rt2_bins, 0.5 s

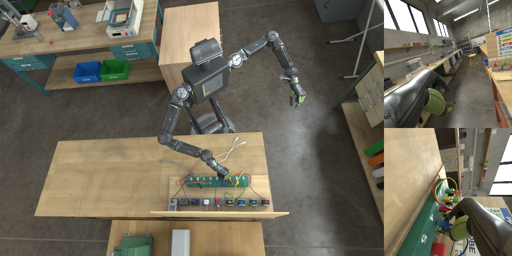R 625 -285 79, 61 -38 -70, 61 78 11, 3, tips 14 33 125, 16 58 126, 7 45 63, -10 43 56, -22 42 51. L 498 380 232, 43 -45 -79, -88 0 -47, 13, tips 15 -27 124, 15 -67 125, 6 -44 74, -10 -40 66, -21 -39 60. Base. Camera 863 -439 1492, -44 12 -89, 52 84 -15

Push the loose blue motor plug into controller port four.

0 126 126 121 127 129 130 255 128 131 126 128 125 126 128 128 128 128 128 128 128 128 128 128 128 128 128 128 128 220 128 128 128 128 128 128 128 128 128 128 128 128 128 128 128 128 128 128
